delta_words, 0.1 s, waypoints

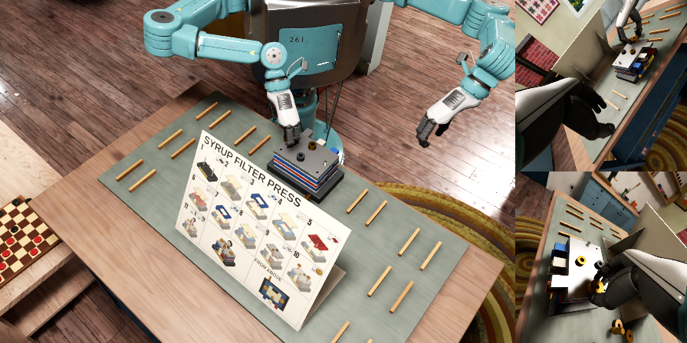R 57 881 798, 2 100 1, 22 1 -98, 24, tips 15 27 124, 24 66 125, 7 65 125. L 400 802 719, 0 100 0, 87 0 50, 34, tips 15 -22 124, 21 -71 125, 4 -71 125. Base. Camera 1012, -3 79 61, 100 3 0

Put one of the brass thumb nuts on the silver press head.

R down 1 cw 7 open 2t499499500i500501500m500501500 L left 1 cw 1 open 1t500500500i500500500m500500500 B500500500
